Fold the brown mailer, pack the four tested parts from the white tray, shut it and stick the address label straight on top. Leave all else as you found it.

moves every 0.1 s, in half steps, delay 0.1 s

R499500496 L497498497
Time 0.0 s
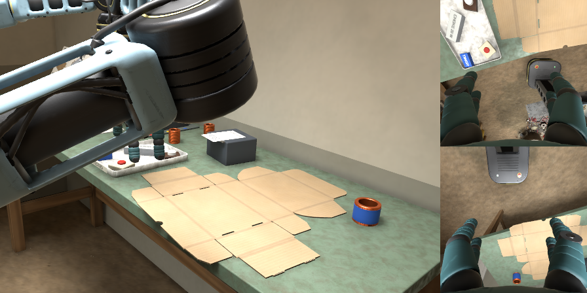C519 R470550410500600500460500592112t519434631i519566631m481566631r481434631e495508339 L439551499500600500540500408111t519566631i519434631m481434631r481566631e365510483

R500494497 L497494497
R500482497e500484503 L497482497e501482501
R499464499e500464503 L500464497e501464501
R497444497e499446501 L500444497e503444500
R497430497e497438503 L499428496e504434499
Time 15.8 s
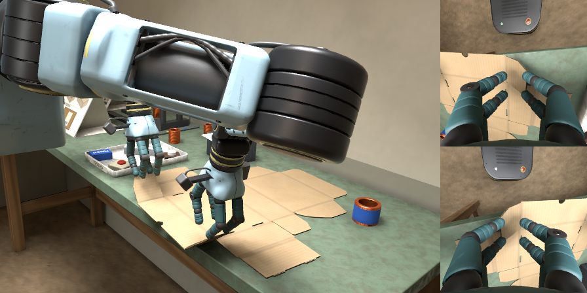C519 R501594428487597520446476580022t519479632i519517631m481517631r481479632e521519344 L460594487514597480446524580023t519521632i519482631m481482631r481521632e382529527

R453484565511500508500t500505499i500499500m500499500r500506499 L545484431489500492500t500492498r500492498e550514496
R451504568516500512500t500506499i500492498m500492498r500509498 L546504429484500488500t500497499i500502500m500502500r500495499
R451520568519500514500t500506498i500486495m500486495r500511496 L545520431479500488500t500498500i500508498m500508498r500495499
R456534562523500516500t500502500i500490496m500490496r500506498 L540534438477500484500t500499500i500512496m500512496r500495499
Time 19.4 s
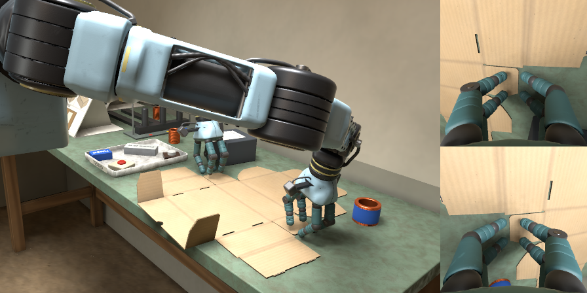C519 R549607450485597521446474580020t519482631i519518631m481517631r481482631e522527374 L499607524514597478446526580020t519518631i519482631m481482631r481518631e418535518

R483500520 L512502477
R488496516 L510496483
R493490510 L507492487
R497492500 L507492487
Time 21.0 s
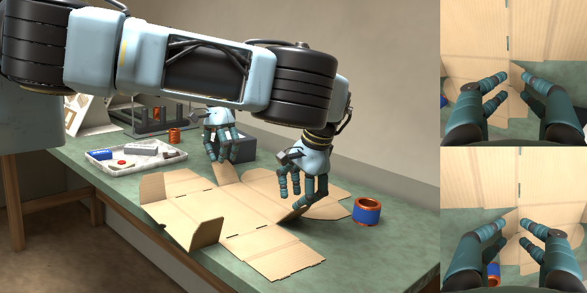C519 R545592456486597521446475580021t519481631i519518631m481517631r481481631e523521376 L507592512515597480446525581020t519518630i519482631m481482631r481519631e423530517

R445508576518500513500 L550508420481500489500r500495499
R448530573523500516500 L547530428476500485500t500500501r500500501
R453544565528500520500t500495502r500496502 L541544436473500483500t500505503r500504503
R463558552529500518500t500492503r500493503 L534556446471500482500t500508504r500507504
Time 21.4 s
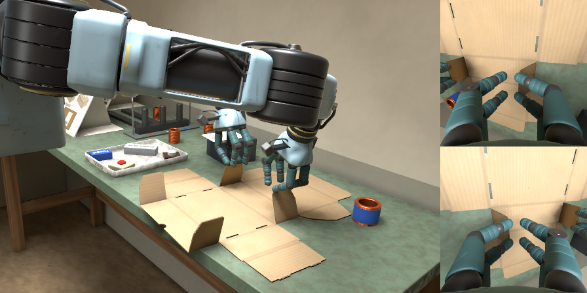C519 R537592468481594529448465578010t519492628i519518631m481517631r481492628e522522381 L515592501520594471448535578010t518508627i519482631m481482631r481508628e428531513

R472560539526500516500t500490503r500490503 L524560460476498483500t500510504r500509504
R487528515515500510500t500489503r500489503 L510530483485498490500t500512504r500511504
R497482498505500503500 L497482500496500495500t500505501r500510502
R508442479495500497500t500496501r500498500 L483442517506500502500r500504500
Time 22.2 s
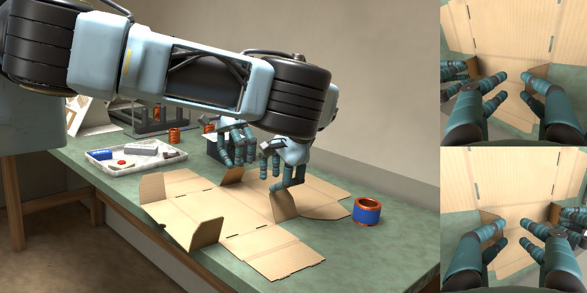C519 R536588469477591535449458575021t519481631i519518631m481517631r481482631e522524380 L516588499524591466449542575020t518518632i519482631m481482631r481519631e426533514

R522474388479500488500 L403474563519500514500
R517498360478500486500 L377500569521500515500
R512514349477500484500e504478395 L364514570523500516500
R510528349476500485500e498482403 L363530564523500516500
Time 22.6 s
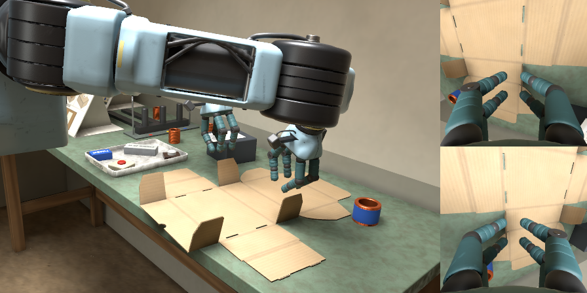C519 R540584453483595526447469579020t519482631i519518631m481517631r481482631e524518369 L502584509518595476447530579020t518518632i519482631m481482631r481518631e418528521

R504542357476500485500 L368542558523500516500
R500556370476500485500 L379556549522500518500
R496568379476500485500 L386568542520500517500
R493576387478498486500 L394576535520502517500
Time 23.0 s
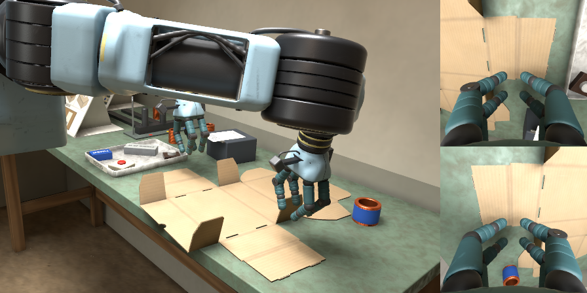C519 R541590432491599515445483582020t519482631i519518631m481517631r481482631e524516355 L483590518510599487445516582020t518518632i519482631m481482631r481518631e403528526

R492574398478500486500 L402574530519502514500
R492556425 L428556522515500510500
R493532455489500495500 L455534512510500507500
R497514480
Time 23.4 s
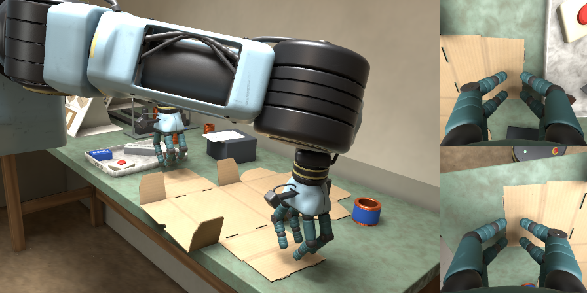C519 R541601417498600505444495583020t519482631i519518631m481517631r481482631e522518347 L469601523503600496444505583020t518518632i519482631m481482631r481518631e393529528

hold
L497500500
hold
R498500499 L498500499
R497512500 L500512497
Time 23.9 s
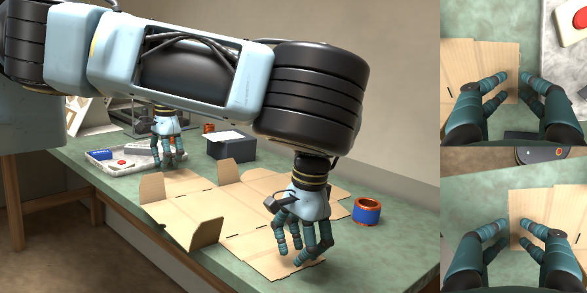C519 R541602416498600503444497583020t519482631i519518631m481517631r481482631e522518346 L468602523502600498444503583020t518518632i519482631m481482631r481518631e392529528

R499524502 L502524497
R500532503503500502500 L502532497497500498500
R500530503508500503500 L502530497494500495500
R498520503514500508500 L502522494485500490500
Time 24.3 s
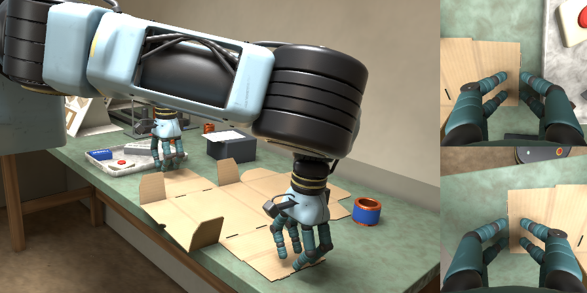C519 R541605416498600503444496583020t519482631i519518631m481517631r481482631e522519347 L468605523502600497444503583020t518518632i519482631m481482631r481518631e393530527

R494510505521500512500 L503510492481500486500
R491502509526500516500 L503502490476500483500
R491498509527500517500 L504496488476500483500
R495494506522500514500 L504494491479500485500
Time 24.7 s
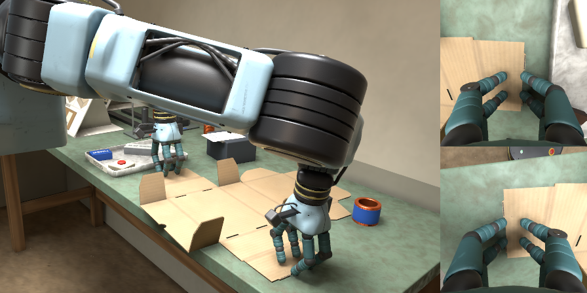C519 R540607417492599511445486582020t519482631i519518631m481517631r481482631e521521345 L469607522508599489445513582020t518518632i519482631m481482631r481518631e391531527

R496492502r500500501 L502492494t500499499
R497490500508500506500 L501492498
R497486500r500502500 L498488499495500497500r500497499
R496476502503500502500t500503499 L500478497t500497499
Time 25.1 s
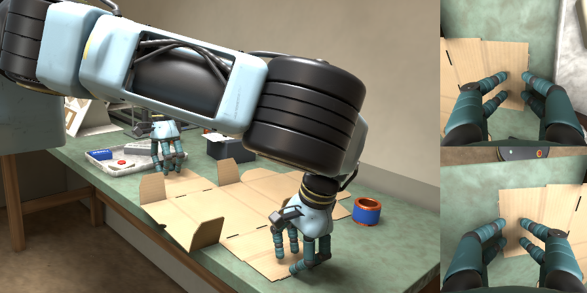C519 R540606418487597520446476580022t519480632i519518631m481517631r481480632e520521342 L469606521514597481446524581022t518520631i519482631m481482631r481520632e388531527

R495466504 L500466493r500496499
R490454510r500503499e503482500 L505454486498500499500t500497499
R484446518t500504498r500504499e505478503 L512444479t500496499
R479442529t500505498 L519442470r500495498
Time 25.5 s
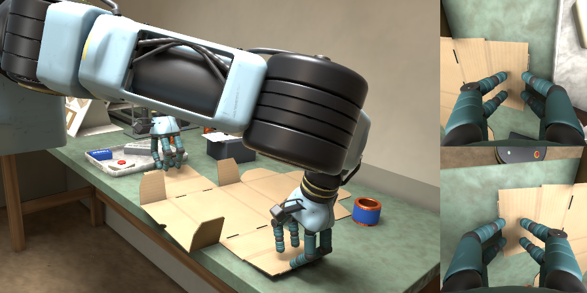C519 R539602418486597521446475580022t519480632i519518631m481517631r481480632e520520341 L469602521514597480446525580021t518520631i519482631m481482631r481520632e387530527

R470442538t500506498r500506498 L526442460t500495499r500494498e521482505
R466446547t500507498 L532446449t500494499r500493498
R465452549r500507498 L532452449
R482462522506498505500t500508499r500507499 L515462476494500495500t500493498r500492498
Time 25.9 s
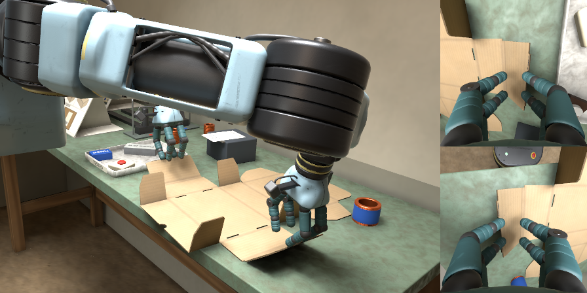C519 R537593422486597521446475580022t519479631i519518631m481517631r481479631e520517342 L472594517514597480446525580022t518521631i519482631m481482631r481521631e389527528

R507474487511500508500r500507499 L490476510489500492500
R531500451516500512500t500501500r500502500 L467500545484500488500t500497499r500499500
R541528433518500513500t500497501r500498501 L453526562482500487500t500502501r500503501
R534554438516500512500t500496501r500496501 L455554556484500488500t500503501r500504501
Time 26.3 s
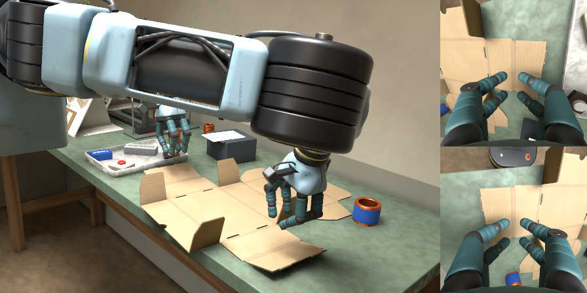C519 R536589424483595525446470579015t519487630i519518631m481517631r481486630e520516340 L473589516517596476447529579016t518514630i519482631m481482631r481514630e388526529

R527568455514500508500t500497501 L469568544487500491500t500503501
R516570474511500505500 L481570526490500493500
R507564490t500499500 L493564510
R495546504502500501500 L502544494
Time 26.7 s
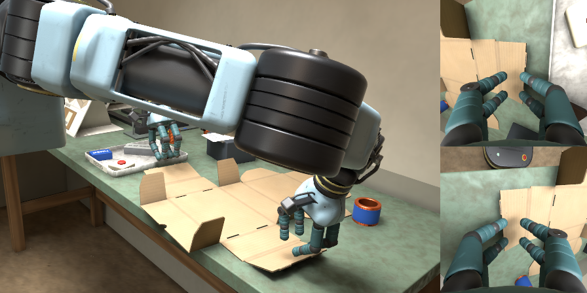C519 R541598416478592532448461576019t519483631i519518631m481517631r481483631e518519336 L468598523522592468449539577019t518517631i519482631m481482631r481517631e383528528

R486526517497500498500 L510526480504498501500
R474512533492500494500e514498532 L521512464509500504500
R464506550487500491500 L533508447514500508500
R453506565484500488500 L543506433516500512500
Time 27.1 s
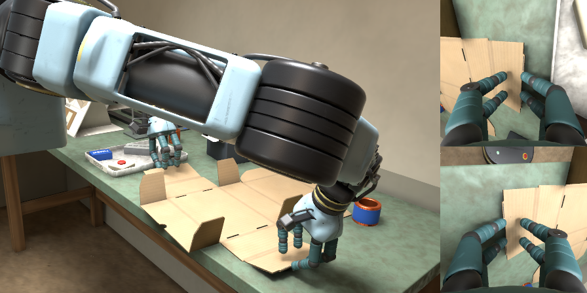C519 R540604417478592532448462576022t519479631i519518631m481517631r481479632e518521338 L469603522522592469448538577022t518520631i519482631m481482631r481520631e384531527

R446504575484500488500t500509498r500509498 L550506423516500512500t500492499r500491499
R450490570489500492500t500517497r500518497 L548490426511500508500t500483497r500483498
R463468552492500494500t500518496r500518496 L534470446508500506500t500482497r500481497
R472450536t500506499r500508498 L522450459t500492498r500492498
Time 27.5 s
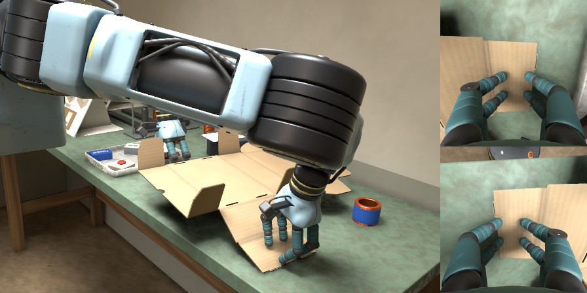C519 R534604426484596523446472579022t519479631i519518631m481517631r481478632e521521346 L475604513516596477446528580023t518521632i519482631m481482631r481522632e392532527

R471440533t500499500r500500501 L520440462t500501500r500499499
R470440538498500499500t500496501r500497501 L525440459503500500500t500504501r500503501
R467444545497500498500 L530444455503500502500r500504501
R465452552494500495500t500498501r500498500 L535452448506500505500
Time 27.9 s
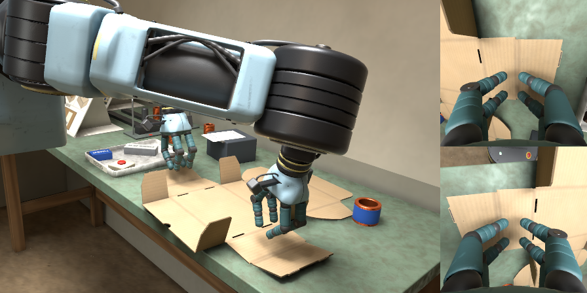C519 R530597432486597521446474580018t519484630i519518631m481517631r481484631e522519349 L479597507514597479446525580018t518516631i519482631m481482631r481515630e396530527

R460460555490500493500e512480558 L538460444510500507500
R457470560490500493500e511482570 L540468438510500507500
R453478562490500493500 L541476433510500507500
R453486562492500494500 L541486433508500506500
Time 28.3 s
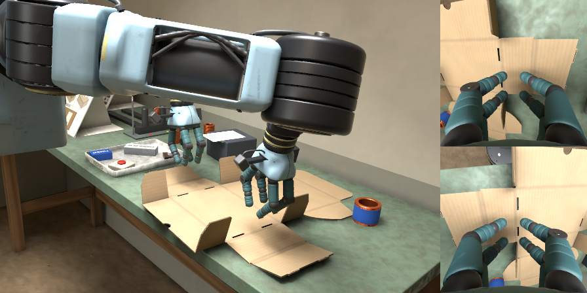C519 R525590440488598517445479581020t519482631i519518631m481517631r481482631e524516357 L484590499512598483445520581019t518518631i519482631m481482631r481518631e404529526

R455494563494500495500 L541494433508500503500
R456502562 L540504438
R462506554 L535506444
R484498518 L512498479500500500500
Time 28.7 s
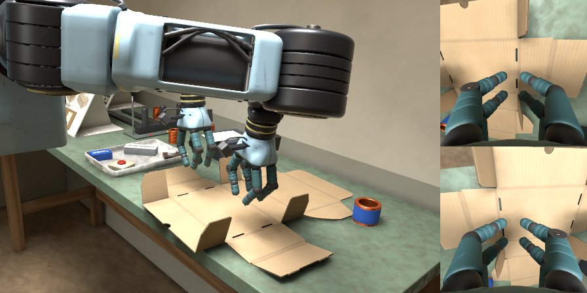C519 R518589450491599513445484582020t519482631i519518631m481517631r481482631e525515368 L491589490509599487445515582019t518518631i519482631m481482631r481518631e414530522

R511488478503500500500 L483488520498500499500
R535478444504500501500 L460476552497500498500
R545468427e502480422 L448468569
R546452425503500502500 L447452570497500498500e432470533
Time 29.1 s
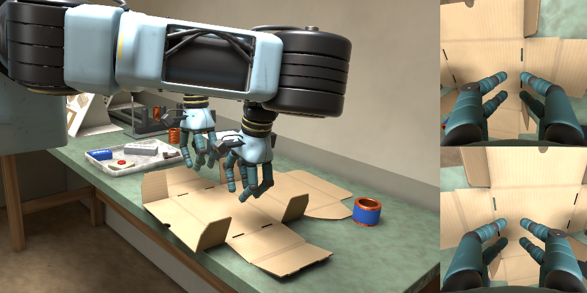C519 R518588450491599514445484582020t519482631i519518631m481517631r481482631e525516368 L491588490509599487445516582019t518518631i519482631m481482631r481518631e414530522

R546436429503500502500 L453436569495500497500
R542424434504500505500 L455422566
R539420439505500503500 L458420558494500498500
R528438454 L468438541
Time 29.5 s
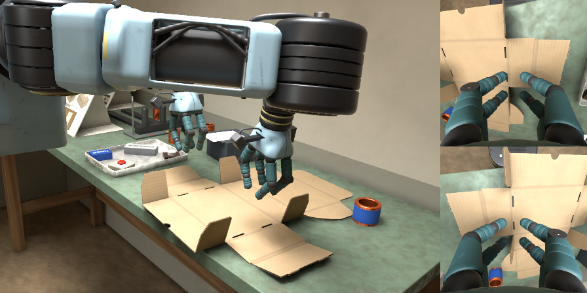C519 R525580439490598516445481581020t519482631i519518631m481517631r481482631e524512355 L484580500511598485445519581019t518518631i519482631m481482631r481518631e403525527

R515462472
L490484510
L497494505500500500500
hold
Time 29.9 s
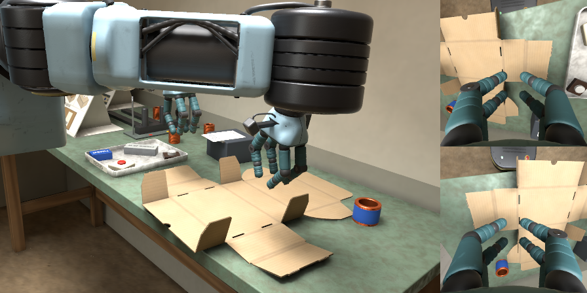C519 R529572434489598518445479581020t519482631i519518631m481517631r481482631e523509349 L480572505512598483445520581019t518518631i519482631m481482631r481518631e398522529

hold
R516524477502498501500 L484526516
R534548456 L471552533498498499500
R550570437503498502500 L459576550497496498500
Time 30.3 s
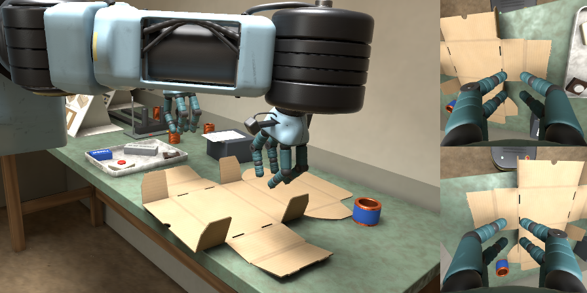C519 R529573433489598518445479581020t519482631i519518631m481517631r481482631e523510349 L480573506512598483445521581019t518518631i519482631m481482631r481518631e398522529

R557578430503498502500 L455586556
R559582429503496502500 L455588556497496498500
R556584429 L455590552
R548586436 L463588545
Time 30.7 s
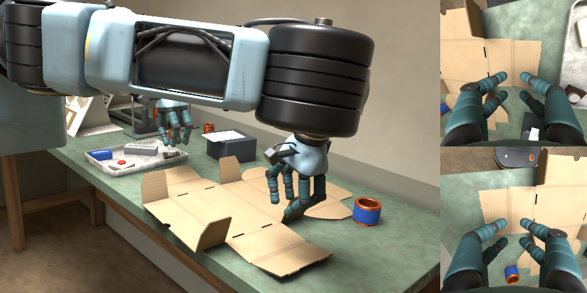C519 R538584424487597519444477580020t519482631i519518631m481517631r481482631e521514342 L474585514513597482444522580019t518518631i519482631m481482631r481518631e391525529

R539588449e496518495 L470588535
R527586463e501520508 L478580524
R516580477 L487572515
R508568486 L491560509501500498500
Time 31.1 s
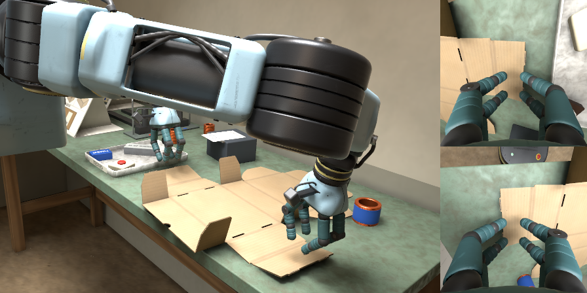C519 R544597416486597519443476579020t519482631i519518631m481517631r481482631e520517341 L469598520513597481443523579019t518518631i519482631m481482631r481518631e387528528

R500554493 L494548501500500497500
R496534499502500501500 L500530497498500496500
R494516505504500501500 L502516494
R493504507505500503500 L504506491495498497500
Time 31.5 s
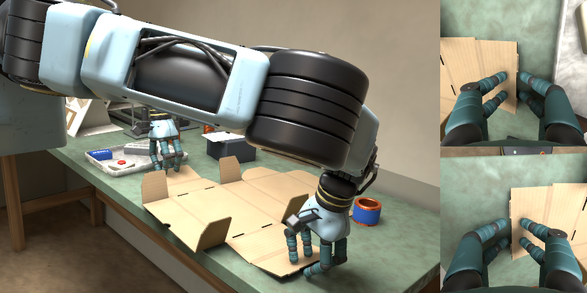C519 R545606414486597519443476579020t519482631i519518631m481517631r481482631e520520342 L469606521514597481444524579019t518518631i519482631m481482631r481518631e387531527

R491498509505500503500 L504500491495498497500
R493492507505500503500 L504492491
R493484507 L504484491
R493474507501500498500 L505474489
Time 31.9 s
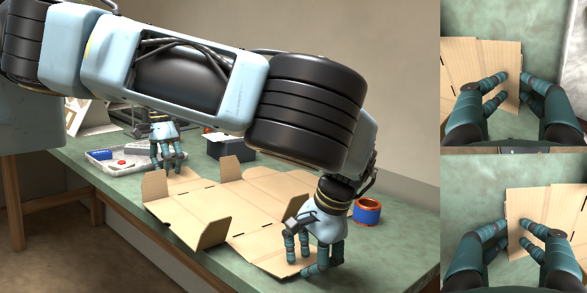C519 R544607416484596521444473578020t519482631i519518631m481517631r481482631e520521343 L469607520516596479444526578020t518518631i519482631m481482631r481518631e387532527

R490466510r500501500 L507466487502500501500
R488458513497500498500 L509458484
R484454518t500502499 L511454481r500498499
R481452523r500502500 L516452474
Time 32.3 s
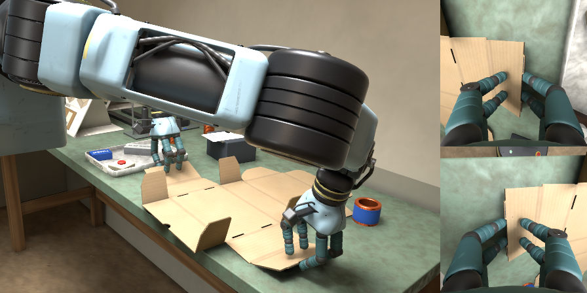C519 R543602417485596522444473578021t519481631i519518631m481517631r481481631e520519342 L470603518516597479443526578020t518519631i519482631m481482631r481519631e387530527

R477452528 L519452470
R474456533r500501500 L523456465t501499499r500499500
R472462536t500501500 L524462463t500499499e528488503
R477472528 L519472470e523490502
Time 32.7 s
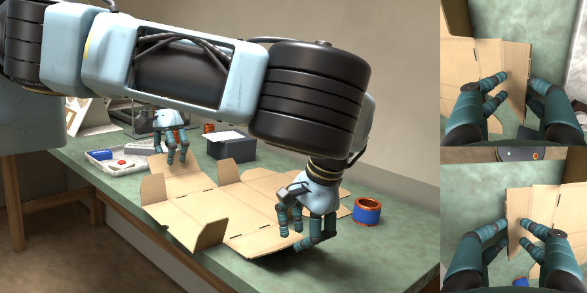C519 R541595421485597521444474579019t519482631i519518631m481517631r481482631e520517342 L473596514515597479443526578020t519518631i519482631m481482631r481518631e389529528

hold
R493492507
hold
Rt500501500 Lt500499500
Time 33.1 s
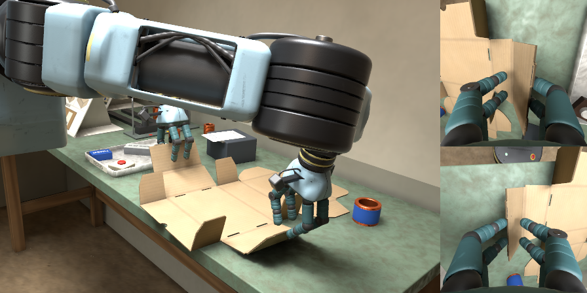C519 R538592424485597521444475579019t519482631i519518631m481517631r481482631e521517344 L476592511515597479443526578020t518518631i519482631m481482631r481518631e392528528

hold
R497500500
R493504507 L501504496
R488508513 L502508494t500499500
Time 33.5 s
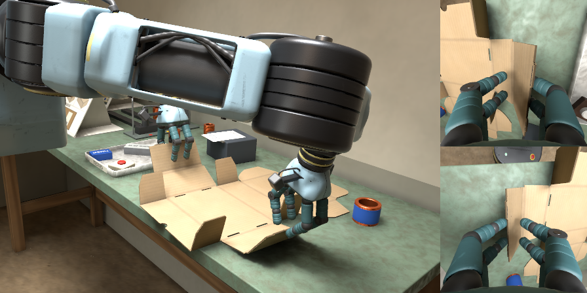C519 R538592425485597521444474578019t519482631i519518631m481517631r481482631e521517344 L476592511515597479443526578020t518518631i519482631m481482631r481518631e392528528

R483512520 L503512492r500498500
R482514522 L505514494
R481514523 L506514492
R481514523e507500525 L506514492501502498500t501499500
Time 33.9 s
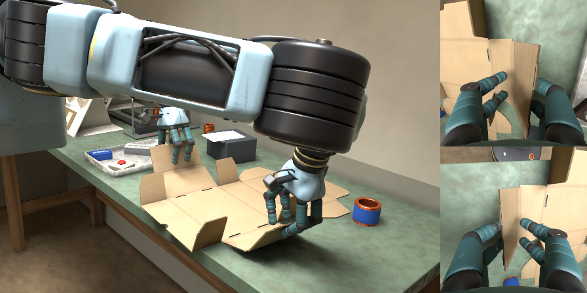C519 R536594427485597521444474579019t519482631i519518631m481517631r481482631e522518346 L477594510515597479443526578020t518518631i519482631m481482631r481518631e393528528

R481514523t501500500 L506514492
R480512525 L505512489
R476496530 L511498481r500499499
R472480536t500501500 L519480470502500501500
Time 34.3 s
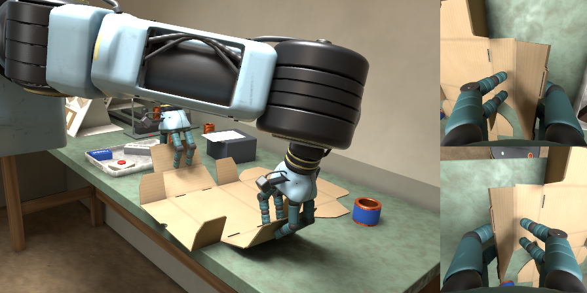C519 R533596431485597521444474579020t519482631i519518631m481517631r481481631e523518349 L478596509515597479444526579020t519518631i519482631m481482631r481518631e394529527

R467466543498500496500t499501500 L528466458503500502500t499499500
R462462549494500495500 L533462450506500505500
R458466551492500494500r500502499 L538464444508500506500
R456470557490500493500 L540470440510500507500
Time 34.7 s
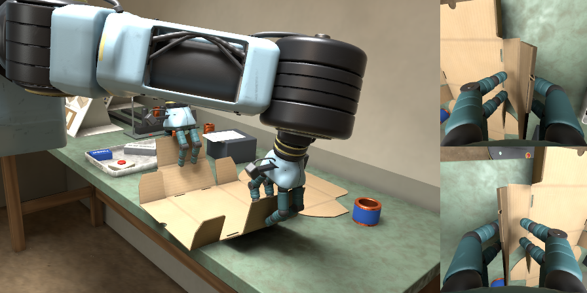C519 R529592437486597519443477579021t519481631i519518631m481517631r481481632e524517353 L482592503514597481444523579020t519518631i519482631m481482631r481518631e398529527

R455478559490500493500t500502500 L542478439510500507500
R453484562490500493500r500502499 L543486437510500507500r500498500
R454494561t500502499 L542494439
R455500559e498500568 L542500439505500503500
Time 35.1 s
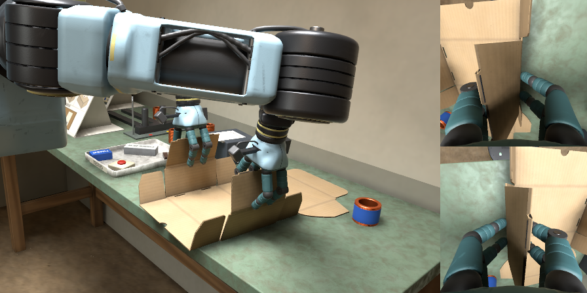C519 R523589446490599514443483580020t518482632i519518631m481517631r481482631e525516363 L488589494510599486443517580020t518518631i519482631m481482631r481518631e408529525

R456508557r500502500e496500564 L539506442
R462510549e495502555 L533508447
R487502515 L508500481
R515490476r500501500 L482490522498500496500
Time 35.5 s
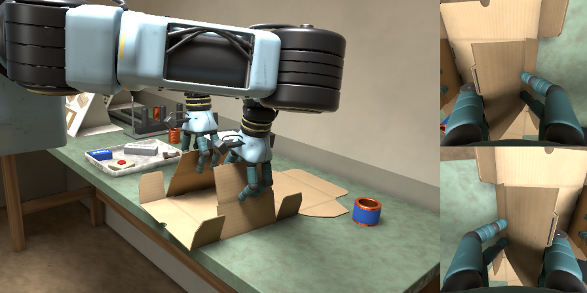C519 R517590455491599512442484580019t518483631i519518631m481518631r481482631e524515373 L494590486508599488443515581020t518518632i519482631m481482631r481518631e417530520

R538478441504500501500r500501500 L458478556
R549468425t500500501i500500501 L446468572
R550452423505500503500 L444452575497500498500t500499499
R550434427t500499500r500499500 L446436572495500497500r500500499
